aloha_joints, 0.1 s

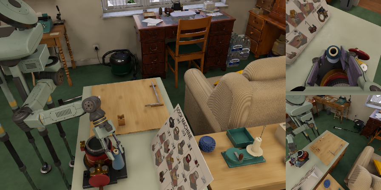R joints 107 85 -74 100 -121 82 49, 563 -569 148, 30 -52 -80, -87 -50 0, 42. Torso joints 610. Base. Camera 617 -1242 942, 10 80 -59, 98 -17 -5
[1.870, 1.482, -1.298, 1.737, -2.112, 1.434, 0.863, 0.35, 0.610, 0.000, 0.000, 0.000]

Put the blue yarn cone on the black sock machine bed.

[1.874, 1.475, -1.305, 1.743, -2.119, 1.429, 0.867, 0.27, 0.610, 0.000, 0.000, 0.000]
